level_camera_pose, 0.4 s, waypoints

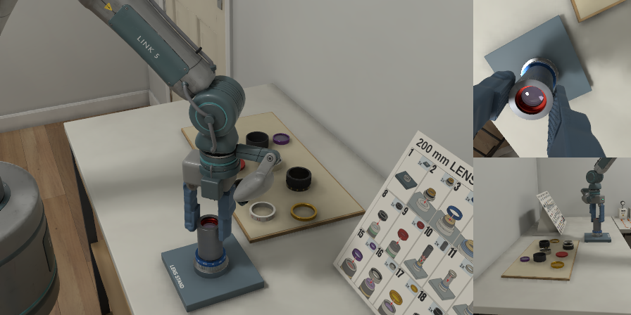R -30 644 785, 0 100 1, 94 0 -34, 44. Base. Camera 757, 0 53 85, 100 0 0
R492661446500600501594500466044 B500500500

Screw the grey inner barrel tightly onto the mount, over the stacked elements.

R488661443499600500525501403031
